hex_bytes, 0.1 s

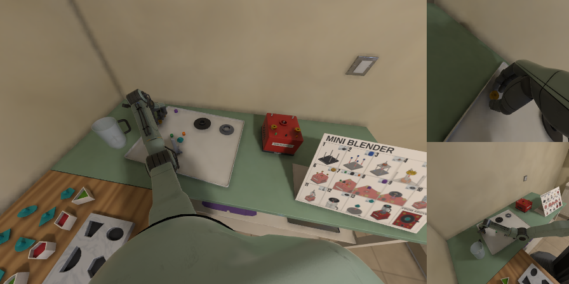R -345 593 697, 0 100 0, 17 0 98, 31, tips 20 31 149, 31 81 150, 8 81 150, -13 49 79. Base. Head -29 49. Camera 625, 0 76 65, 100 0 0

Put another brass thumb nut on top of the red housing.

805800832800800800BAC800800800800800800800800800800800800800800800800800
